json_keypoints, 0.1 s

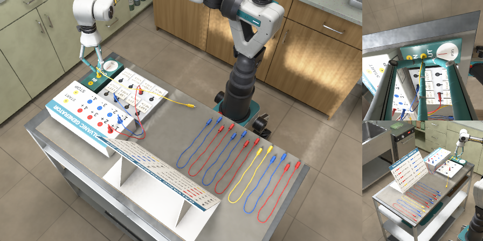R 609 -413 104, 12 6 -99, -83 56 -6, 3, tips 0 -8 200, 7 4 199, -6 4 200. Base. Camera 1078 501 1157, -41 -36 -84, -67 74 1
{"arm": {"points": [594.3, -420.7, 222.7, 618.1, -419.9, 104.6, 599.1, -407.0, 103.1], "thumb": [0.0, -8.2, 199.5], "index": [7.3, 4.2, 199.4], "middle": [-6.0, 3.9, 199.9]}, "base": [0.0, 0.0, 0.000]}

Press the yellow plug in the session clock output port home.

{"arm": {"points": [594.4, -420.7, 219.2, 616.8, -419.1, 100.9, 600.3, -407.9, 99.6], "thumb": [0.0, 0.8, 197.1], "index": [-2.1, -0.6, 195.7], "middle": [3.7, -1.7, 196.1]}, "base": [0.0, -0.1, 0.000]}
